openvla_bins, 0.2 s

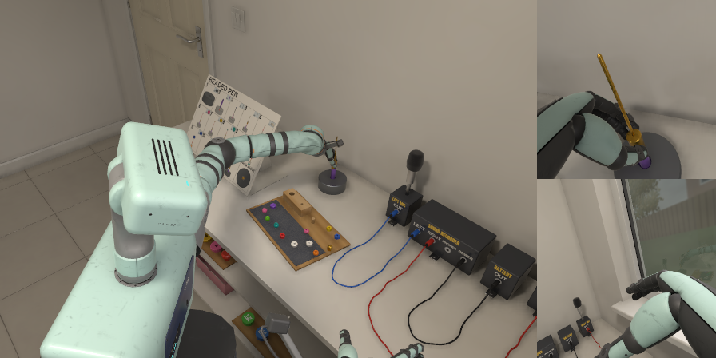R 151 224 595, 45 -13 89, 89 7 -44, 81, tips 13 -10 103, 18 89 104, 3 90 105. L 221 -57 1497, 46 71 53, -2 61 -79, 18, tips 15 -22 105, 21 -52 106, 6 -53 105. Base. Camera 981, 0 -79 -62

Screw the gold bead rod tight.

128 128 128 128 128 128 255 128 128 128 128 128 128 128 128 128 128 128 128 128 63 76 60 127 127 128 128 128 128 128 128 128 128 128 128
